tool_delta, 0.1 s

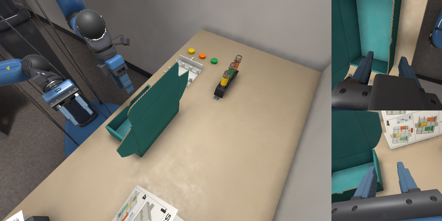R -281 462 277, 66 42 -62, -68 0 -73, 43. L -165 471 413, 25 94 -23, -68 34 65, 55. Base. Camera 617, -2 84 54, 100 3 0

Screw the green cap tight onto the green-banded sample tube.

R500497501500500500500 L497500501500500500500 B504524504
